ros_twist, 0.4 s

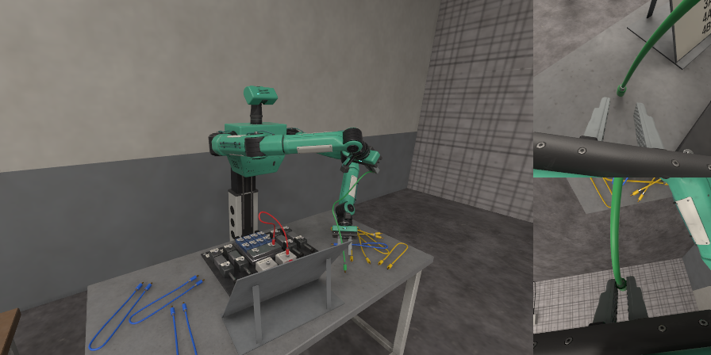R 768 136 447, 0 77 -64, -100 0 0, 13. L 736 50 67, 52 -53 -67, -79 -60 -14, 32. Base. Camera 1347 -788 706, -79 53 -29, 56 83 1

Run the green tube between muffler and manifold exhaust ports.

right_twist: {linear: {x: 0.000, y: -0.001, z: 0.001}, angular: {x: 0.00, y: 0.00, z: 0.00}}
right_gripper: {position: 0.000}
left_twist: {linear: {x: 0.053, y: -0.052, z: -0.066}, angular: {x: 0.00, y: 0.01, z: 0.00}}
left_gripper: {position: 0.032}
cmd_vel: {linear: {x: 0.000, y: 0.000}, angular: {z: 0.000}}
